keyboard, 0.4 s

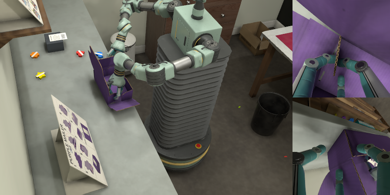R -131 1337 1580, -26 72 -64, 37 -54 -76, 73, tips 0 -46 147, 42 22 147, -38 16 145. L -110 1377 1337, -19 95 -24, -98 -16 13, 33, tips 0 -4 141, 12 -11 144, -46 -27 145. Base. Camera 2269, 4 72 70, 100 -6 0

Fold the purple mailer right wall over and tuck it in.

R> a1 s14 i4 q16 j1 z5 index -1 1 0 middle -4 3 1 L> z2
